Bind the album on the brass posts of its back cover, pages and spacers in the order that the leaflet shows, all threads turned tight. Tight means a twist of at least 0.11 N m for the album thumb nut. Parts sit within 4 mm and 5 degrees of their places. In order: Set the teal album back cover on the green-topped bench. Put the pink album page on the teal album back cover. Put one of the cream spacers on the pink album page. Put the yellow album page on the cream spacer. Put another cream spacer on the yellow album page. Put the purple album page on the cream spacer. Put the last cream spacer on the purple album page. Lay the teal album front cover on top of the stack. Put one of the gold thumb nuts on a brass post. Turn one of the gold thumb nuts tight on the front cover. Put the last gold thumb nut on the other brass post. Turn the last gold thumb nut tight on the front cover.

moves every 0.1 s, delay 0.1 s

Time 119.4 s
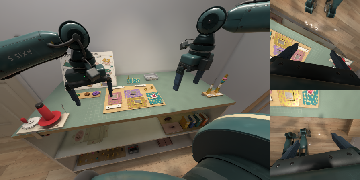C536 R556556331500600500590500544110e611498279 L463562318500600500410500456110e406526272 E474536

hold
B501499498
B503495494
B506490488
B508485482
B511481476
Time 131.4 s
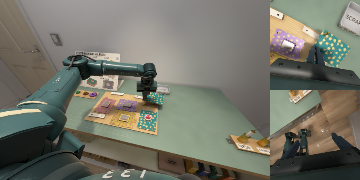C536 R618554245500600500588500453110e607497171 L522596362499595531600500503005e450537339 E529536

L538502457
L537502458
L537504459e543499495
L534511462500499500500
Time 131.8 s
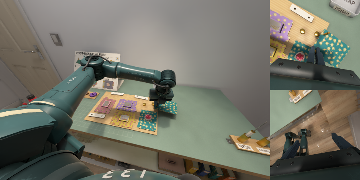C536 R618554245500600500588500453110e607497171 L536597346499595531600500502005e462537338 E529536

L530519467
L519525478
L510525489
L503517497
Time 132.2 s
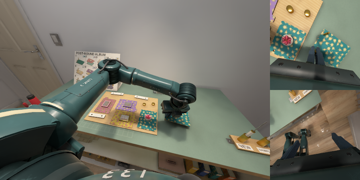C536 R618554245500600500588500453110e607497171 L548605332498595531600501504005e479541335 E529536

L501509499
hold
hold
hold
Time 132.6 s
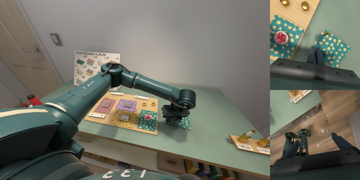C536 R618554245500600500588500453110e608497171 L549608332499595531600500503005e479543335 E529536

L500502500500500501525
hold
hold
hold
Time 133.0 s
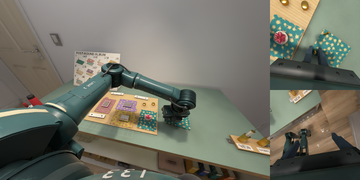C536 R618554245499600500588500453110e607497170 L549609332499595531600500504028e479543335 E529536

hold
hold
L500496500
L500488500
L498477500500499499500
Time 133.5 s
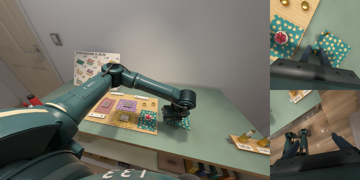C536 R618554245499600500588500453110e607497171 L549608332498595531600501503030e479542335 E529536

L496468501499497499500
L486469505498493500500
L470478510497487500500
L457491514496483500500
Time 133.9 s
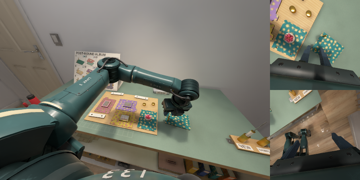C536 R618554245499600500588500453110e607497171 L545596333497596529599500510030e472536337 E529536

L452498516495481499500
L451502516495481499500
L451504516496482499500e455501501
L451504516496482499500
